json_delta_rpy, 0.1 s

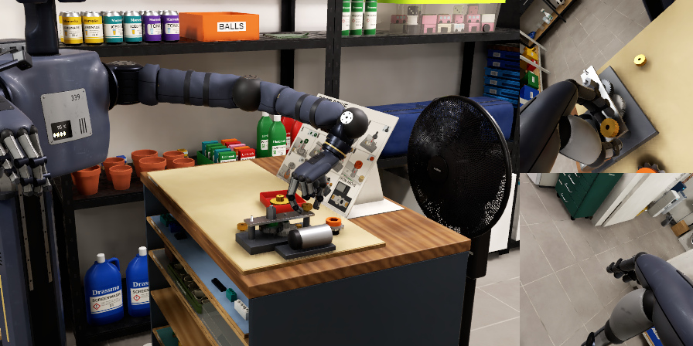R 455 -353 306, 0 0 -100, 100 0 0, 96, tips 15 -12 123, 21 106 124, 4 106 125, -13 107 122, -28 104 102. L 587 307 94, 1 1 -100, 58 82 1, 30, tips 15 -25 124, 24 -71 125, 6 -69 125, -10 -42 57, -22 -42 51. Base. Camera 1283 -883 590, -55 78 -29, 82 58 0

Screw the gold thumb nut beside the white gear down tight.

{"left": {"position": {"x": -0.3, "y": 0.4, "z": -0.5}, "rotation": {"roll": -0.1, "pitch": -0.1, "yaw": 10.4}, "grip": 0.34, "ring": {"ring_x": 0.0, "ring_y": 0.7, "ring_z": 1.7}}}
